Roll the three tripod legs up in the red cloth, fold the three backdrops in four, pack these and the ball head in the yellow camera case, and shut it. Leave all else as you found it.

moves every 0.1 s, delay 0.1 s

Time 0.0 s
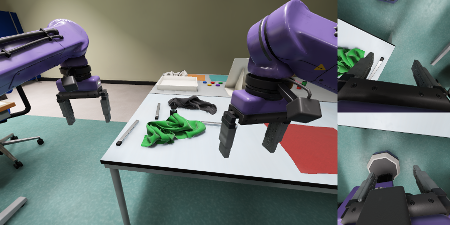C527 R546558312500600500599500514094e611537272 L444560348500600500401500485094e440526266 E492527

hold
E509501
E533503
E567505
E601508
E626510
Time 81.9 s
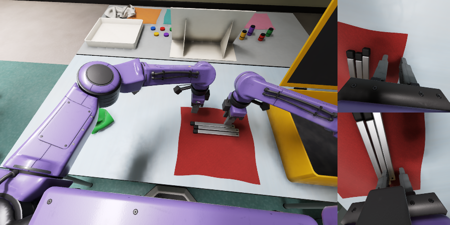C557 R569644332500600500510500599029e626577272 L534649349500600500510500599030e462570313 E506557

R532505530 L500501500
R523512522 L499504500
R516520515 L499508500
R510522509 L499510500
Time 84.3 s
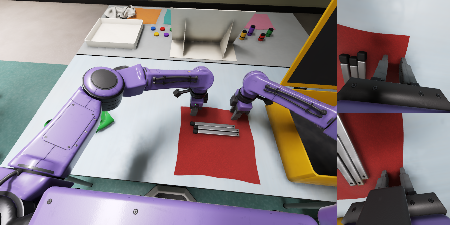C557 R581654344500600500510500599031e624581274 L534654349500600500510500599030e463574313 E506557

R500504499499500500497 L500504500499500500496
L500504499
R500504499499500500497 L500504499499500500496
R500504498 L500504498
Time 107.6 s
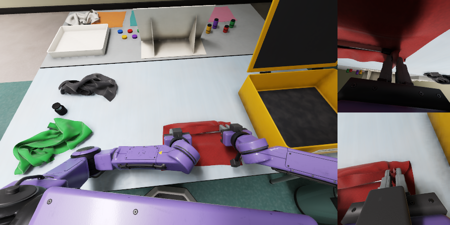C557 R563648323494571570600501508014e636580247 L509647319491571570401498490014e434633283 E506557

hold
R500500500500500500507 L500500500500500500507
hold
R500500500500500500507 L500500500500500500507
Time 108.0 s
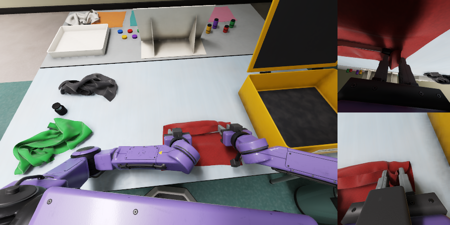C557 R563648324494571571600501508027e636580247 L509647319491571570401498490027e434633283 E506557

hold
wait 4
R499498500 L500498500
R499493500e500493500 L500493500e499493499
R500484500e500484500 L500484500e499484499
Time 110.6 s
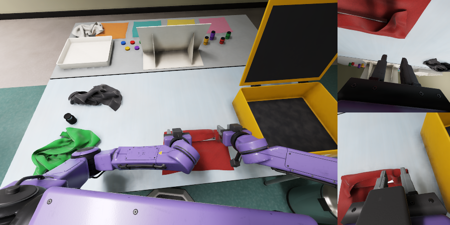C557 R563648324494571570600501508034e636580247 L510648318491571570401498490034e434633283 E506557

L516523496487511504500e502480526
L517529495482513505500e502472533
L514533495478513506500e502463539
L508534497475512507500e502455542
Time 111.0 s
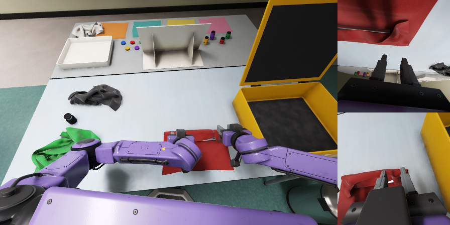C557 R563648324494571571600501508034e636580247 L514654317495579562400493501034e435627290 E506557

L500531500473508507500e501447543
L494525504472504506500e500440541
L489516510472499504500e500435537
L487506516474494502500e499432532
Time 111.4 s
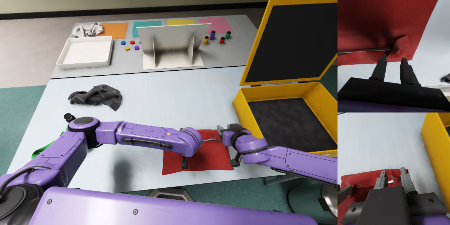C557 R563648324494571571600501508034e636580247 L516665317494592538402487515034e435612304 E506557

L488495522477489499500e498434525
L491486527481486496500e498437519
L495479530485484493500e497442513
L498477530489485492500e496449508
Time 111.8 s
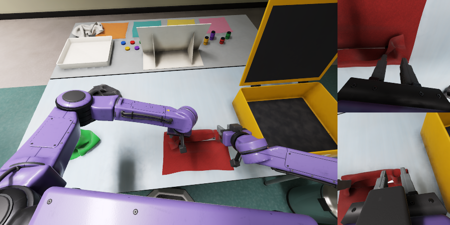C557 R563648324494571571600501508034e636580247 L512666323491599512401490509034e435591313 E506557

L500477527492486492500e497460504
L501482521495490494500e498470502
L501488513
L501495506499497498500
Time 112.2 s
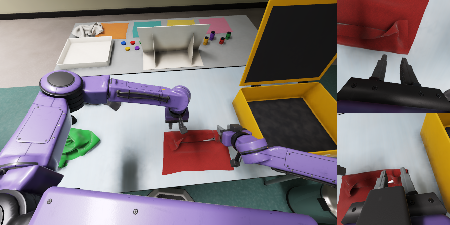C557 R563648324494571571600501508034e636580247 L511659332498600501400498494034e435577315 E506557

L501497502
hold
hold
R499501501498500499500
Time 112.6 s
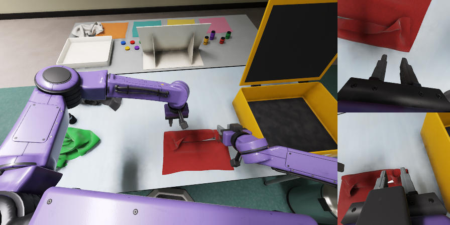C557 R563647324494571571600501508034e636580247 L512657333500600500400500491034e434574315 E506557

R498502502496500499504 L500501500500500500504
R497505505492500499500 L501502500
R495508508489500499504 L501503500500500500504
R494511510485500499500 L502503500
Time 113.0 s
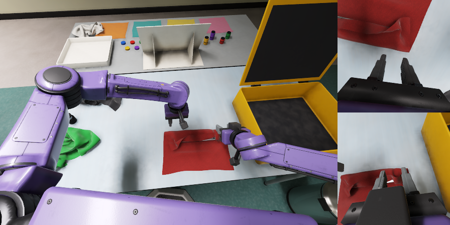C557 R563648324494573568600500508038e636580249 L512657333500600500400500491038e434574315 E506557

R492512512482500498504 L502504500500500500505
R491513512481500498500 L502504500
R491512513480499498505 L502504500500500500504
R491513512480499498500 L502504501
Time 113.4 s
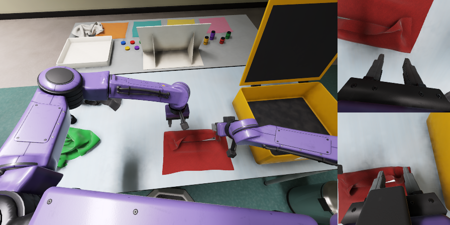C557 R561652328496584554600500508046e632578259 L512658333500600500400500491047e435575315 E506557

R491512512480500498504 L502504501500500500504
R491512512480500498500 L502504500
R490511512480500498504 L502504500500500500504
R491511512480500498500 L503504500
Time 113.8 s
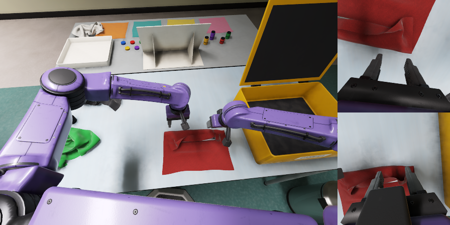C557 R558657332498595531600500508060e626576271 L513660334500600500400500491059e436576315 E506557

R491510511480500498503 L503504500500500500504
R492510510482500498500e476504526 L503504500
R492508509484500499500 L502504500
R494507507488500499500
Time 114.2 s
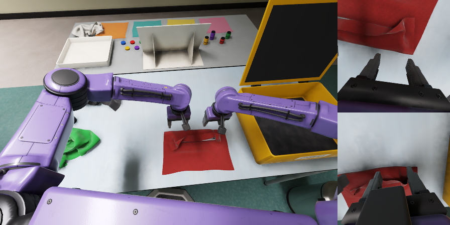C557 R555660336500599512600499509062e618576281 L514661333500600500400500491063e438576315 E506557

R496504505492500500500
R498502502495500500500
L500500500
hold
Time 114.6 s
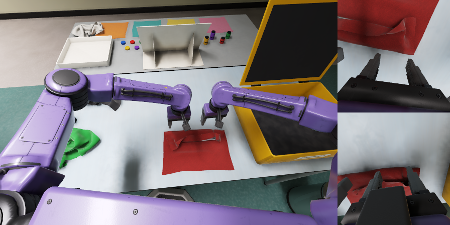C557 R554661338500600500600500509062e613577286 L514661334500600500400500491063e438577315 E506557

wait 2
R499503499 L502503499
R499506497 L503506497
R499511494 L506510495
R500514492 L508513493
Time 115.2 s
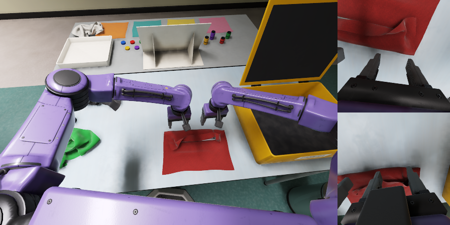C557 R553662337500600499600500509062e612577286 L515662334500600500400500491063e439577315 E506557

R500516490 L509516492e509512499
R499516490 L509517492
R499514492 L508514493
R499511493 L507511494
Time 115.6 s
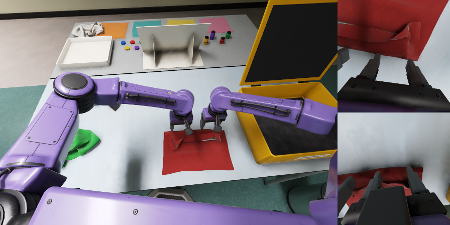C557 R553667335500600500600500509062e612579286 L517667331500600500400500491063e441580315 E506557

R499507496 L504507497
Re500506499
hold
hold
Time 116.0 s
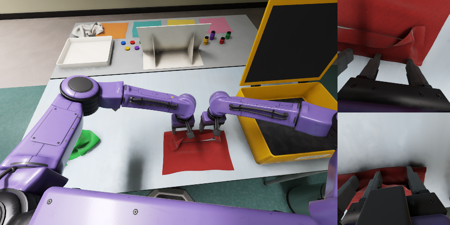C557 R553671333500600499600500509062e612581286 L519670330500600500400500491063e443582315 E506557

hold
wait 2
R500501500 L500501499
hold
R501502500 L500502499
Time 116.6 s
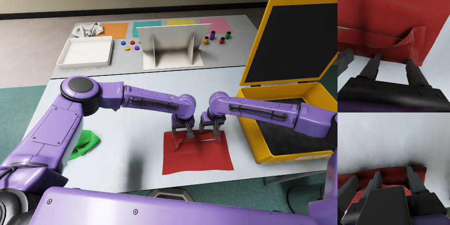C557 R553671333500600499600500509062e613582285 L519671330500600500400500491063e444583315 E506557

R500502499 L500502500
R500503499 L499503500
R500503499 L499503500
R500503500 L499503500
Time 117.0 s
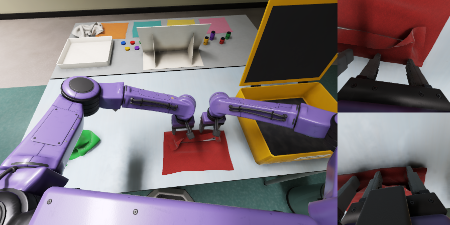C557 R553672333500600500600500509062e613582285 L519672330500600500400500491063e444583315 E506557

L500503500
R500502500
R500503500 L500502500
R500500500 L500500500
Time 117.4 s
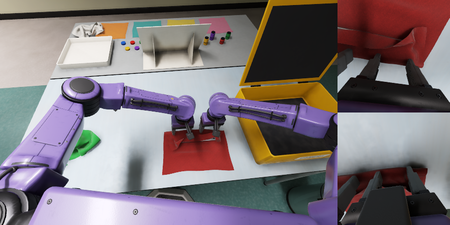C557 R553672333500600500600500509062e613582286 L519672330500600500400500491063e444583315 E506557

hold
hold
hold
hold
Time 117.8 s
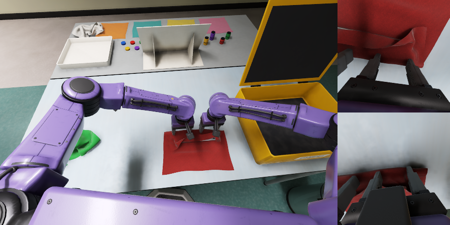C557 R553672333500600499600500509062e612582286 L519672330500600500400500491063e444583315 E506557

hold
R501499498 L500499498
R501499495 L500499495
R502499491 L500499492
R502499488 L500499489
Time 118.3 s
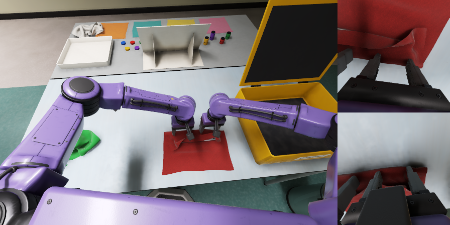C557 R553672332500600499600500509062e613582285 L519672329500600500400500491063e444583315 E506557

R503499486 L500499487
R502499485 L500499486
R502500485 L501500485
R502500485 L501500485
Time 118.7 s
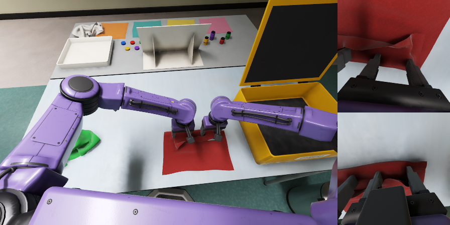C557 R554672328500600500600500509062e615581283 L519672325500600500400500491063e443582315 E506557

R502500484 L501500485e500501500
R502500484 L501500485
R502500484 L501500485
R501500485 L501500485
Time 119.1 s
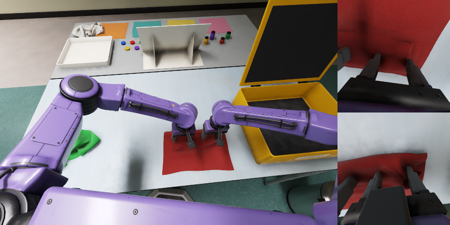C557 R555672323500600500600500509062e617580281 L519672320500600500400500491063e443581315 E506557

R502500485e507502492 L501500485
R502500486 L501500485
R502500485 L501500485
R502500486 L501500486
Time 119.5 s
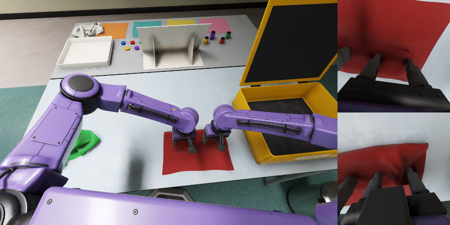C557 R555672318500600500600500509062e620581279 L520672315500600500400500491063e444581315 E506557

R503502486 L500502486e501501500
R503503487 L500503487e501502500
R503506486 L499505486e500506499
R503507487 L499506486e501505499
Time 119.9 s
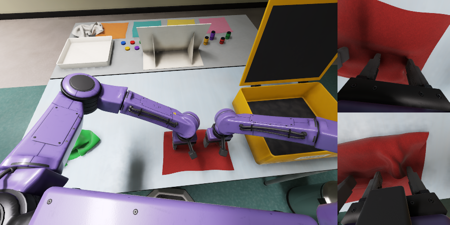C557 R556672314500600500600500509062e622581277 L520672311500600500400500491063e445581315 E506557

R502506489 L498507488
R502505492 L498506491
R502503495
R501502497
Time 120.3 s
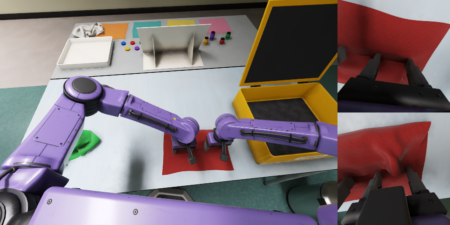C557 R557675310500600500600500509062e623582275 L519675307500600500400500491063e445583315 E506557

L500501499
hold
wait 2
R501497498 L499496498
R502493496500500500497 L498492495500500500497
